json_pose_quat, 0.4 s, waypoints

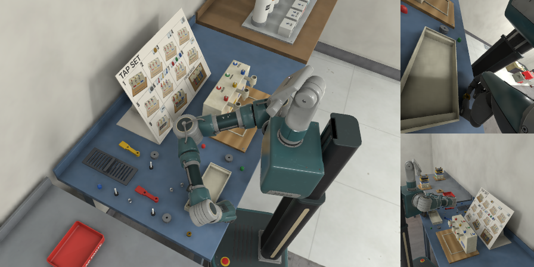R 214 124 798, 1 0 -100, -76 -65 0, 4, tips 18 32 106, 19 59 108, 6 44 69, -10 40 61, -21 39 56. Base. Camera 304 675 2042, 2 -60 -80, -99 -13 7
{"arm": {"position": [0.214, 0.124, 0.798], "rotation": [0.000, 0.909, -0.417, 0.005], "gripper": 0.004, "thumb": [0.018, 0.032, 0.106], "index": [0.019, 0.059, 0.108], "middle": [0.006, 0.044, 0.069], "ring": [-0.010, 0.040, 0.061], "little": [-0.021, 0.039, 0.056]}, "base": [0.000, 0.000, 0.000]}

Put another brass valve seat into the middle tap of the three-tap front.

{"arm": {"position": [0.214, 0.122, 0.803], "rotation": [0.006, 0.907, -0.420, 0.003], "gripper": 0.000, "thumb": [0.019, 0.035, 0.104], "index": [0.019, 0.054, 0.106], "middle": [0.006, 0.044, 0.065], "ring": [-0.010, 0.041, 0.059], "little": [-0.021, 0.040, 0.053]}, "base": [0.000, 0.001, 0.000]}
